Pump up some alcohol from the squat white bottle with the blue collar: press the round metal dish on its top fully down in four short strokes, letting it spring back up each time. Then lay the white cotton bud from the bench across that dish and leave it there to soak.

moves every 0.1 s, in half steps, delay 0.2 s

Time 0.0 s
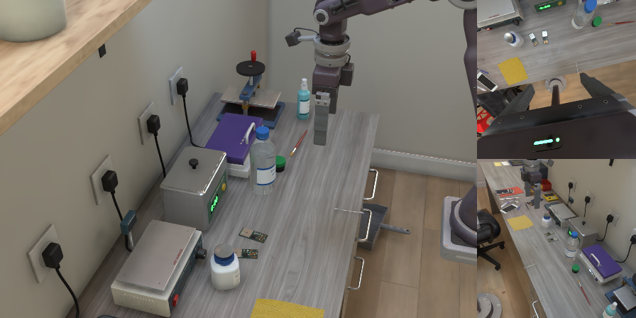C537 R539663495500600500530500595110e583573457

hold
R493504495
R481510491500500500476
R461522481
R444532472500500500474
R430540461
R419544457500500500476
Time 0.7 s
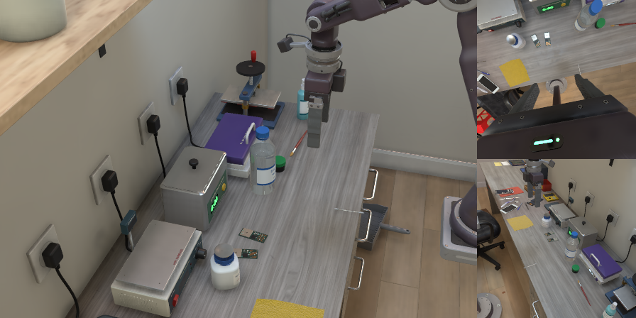C537 R534666492500600500530500595076e580574457

R415546455
R415546455500500502476
R415548455
R415548455498500502479
R413550456
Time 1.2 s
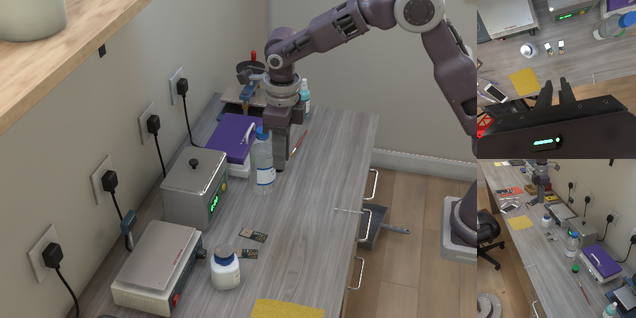C537 R513678481501600500530499595019e564582457

R417552457
R422558460
R426566462
R439570470
R452570476
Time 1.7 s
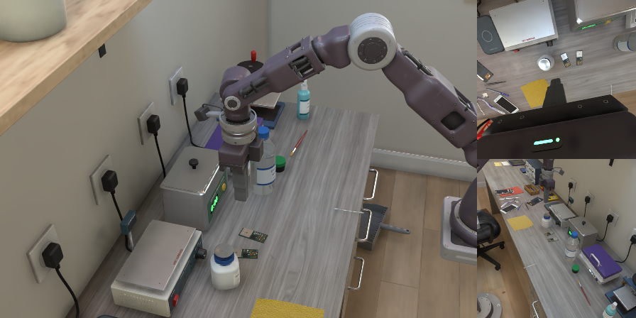C537 R493692470501600500530500595000e547596454

R470560486
R485550494
R494532499
hold
R500502500
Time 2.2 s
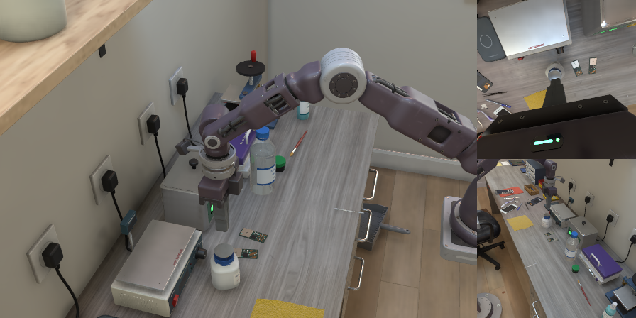C537 R484707466501600500530500595000e537609452

hold
hold
R500512498
R501526496
R503538494
R503544494
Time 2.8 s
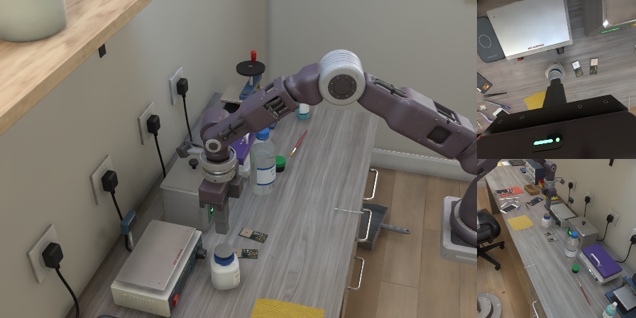C537 R484709466500600500530500595000e536610452

R501546496
R502542498
R502536500
R500530500
R500524500
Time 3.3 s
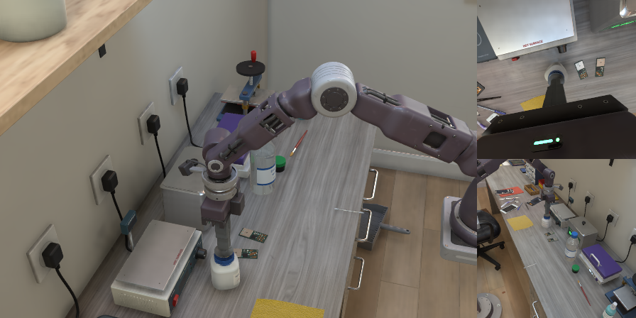C537 R485719464500600500530500595000e533616451

R502522500
R502520500
hold
hold
R500506500
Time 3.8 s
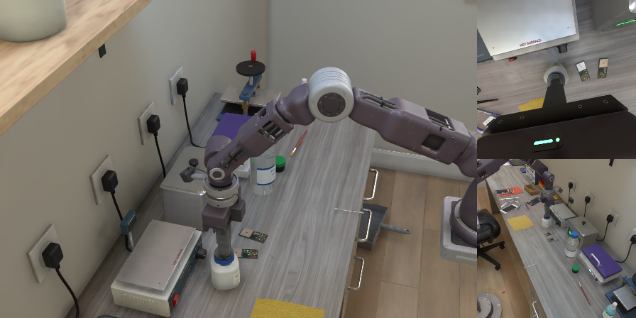C537 R485722464500600500530500595000e532618451

R500494500
R500486500
R500486500
R500500500
R500518500
R500528500
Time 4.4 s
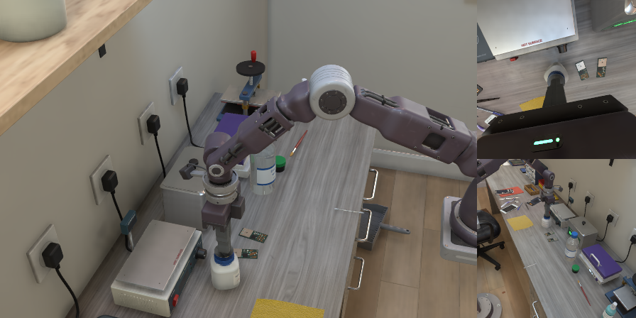C537 R485720464500600500530500595000e533616451

R500526500
R502522500
hold
R500508500
R500494500
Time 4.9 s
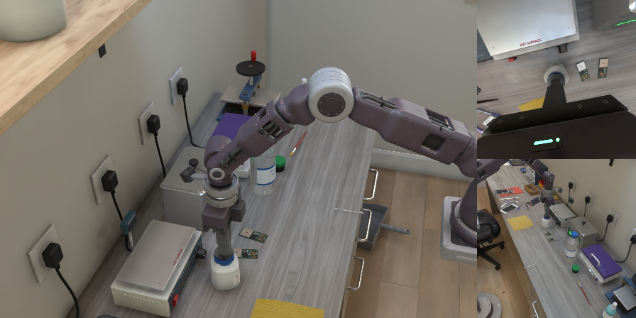C537 R485722464500600500530500595000e532618451

R500486500
R500486500
R500500500
R500518500
R500528500
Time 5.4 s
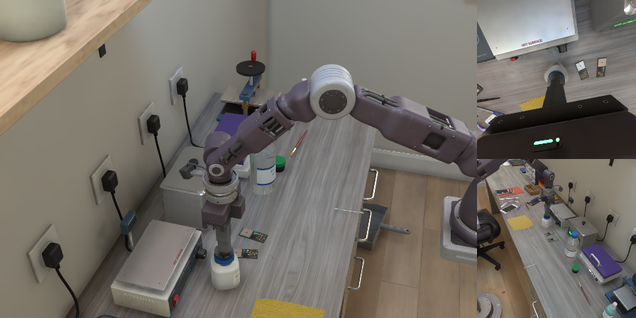C537 R485720464500600500530500595000e533616451

R500526500
R500522500
R500520500
R500508500
R500494500
R500486500
R500486500
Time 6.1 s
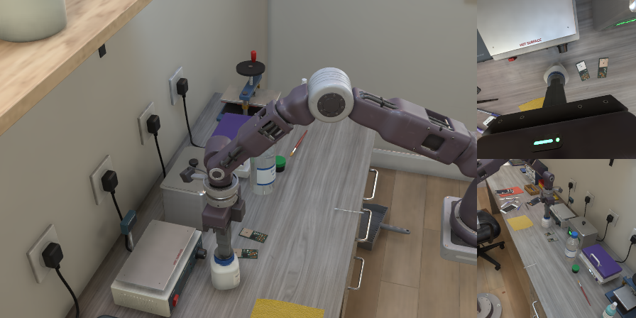C537 R485722464500600500530500595000e532618451

R500500500
R500518500
R500528500
R500526500
R500522500
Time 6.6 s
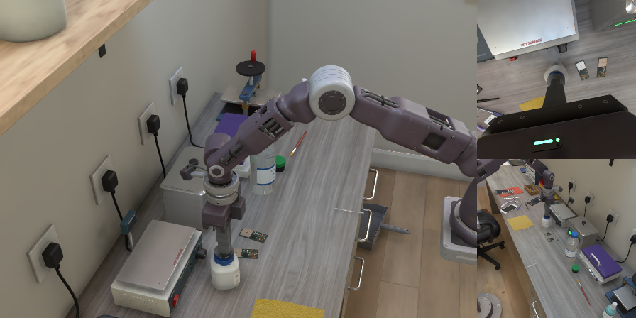C537 R485721464500600500530500595000e532617451

hold
hold
R500502500
R502480502
R514456510
R529442520
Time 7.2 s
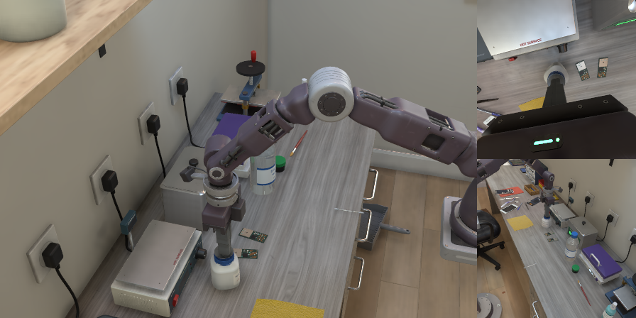C537 R485721464500600500530500595000e532617451

R554456539
R576482554500498500510
R589500562500498500508
R589504560502498498512
R589506562
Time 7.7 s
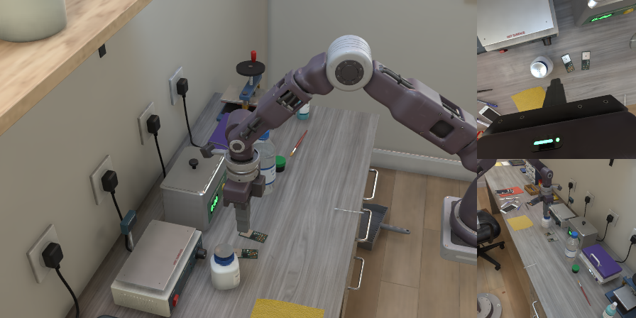C537 R497713473499600500530501595000e540605455

R592506564500498498507
R591508562
R589508560500498500505
R589506562
R589506562502498498505
